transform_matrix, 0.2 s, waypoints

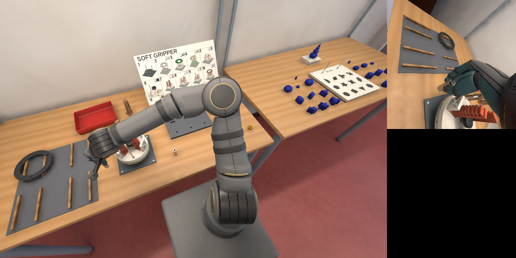R 363 342 121, 0 0 -100, 71 70 0, 7, tips 13 30 105, 20 49 106, 5 50 105. Base. Camera 8 131 662, 55 -23 -80, -38 -93 0
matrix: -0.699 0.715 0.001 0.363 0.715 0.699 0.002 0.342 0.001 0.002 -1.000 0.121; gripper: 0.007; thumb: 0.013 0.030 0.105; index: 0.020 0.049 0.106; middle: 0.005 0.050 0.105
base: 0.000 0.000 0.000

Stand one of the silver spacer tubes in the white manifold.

matrix: -0.668 0.745 0.001 0.382 0.745 0.668 0.002 0.314 0.000 0.002 -1.000 0.178; gripper: 0.000; thumb: 0.015 0.041 0.101; index: 0.019 0.043 0.103; middle: 0.005 0.045 0.102
